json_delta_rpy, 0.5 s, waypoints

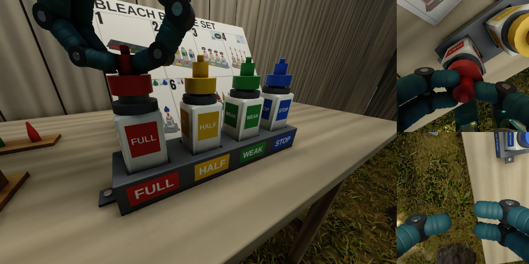R 358 -260 254, 1 1 -100, 94 34 1, 20, tips 0 -19 129, 12 18 131, -12 18 131. L 339 68 142, -1 0 -100, -16 -99 0, 10, tips 0 16 130, 12 -11 130, -12 -11 130. Base. Head 0 25. Camera 188 0 147, 91 0 -42, 0 -100 0

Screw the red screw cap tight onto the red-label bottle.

{"right": {"position": {"x": -0.1, "y": -0.2, "z": 0.3}, "thumb": {"thumb_x": 0.0, "thumb_y": 0.1, "thumb_z": 0.0}, "index": {"index_x": 0.0, "index_y": 0.1, "index_z": -0.1}, "middle": {"middle_x": 0.0, "middle_y": 0.1, "middle_z": -0.1}}, "left": {"position": {"x": -0.1, "y": -1.1, "z": -2.2}, "rotation": {"roll": -0.6, "pitch": -0.7, "yaw": -64.2}, "grip": 0.00, "thumb": {"thumb_x": 0.0, "thumb_y": -12.5, "thumb_z": -7.0}, "index": {"index_x": 0.0, "index_y": 11.9, "index_z": -6.3}, "middle": {"middle_x": 0.0, "middle_y": 9.9, "middle_z": -5.7}}}
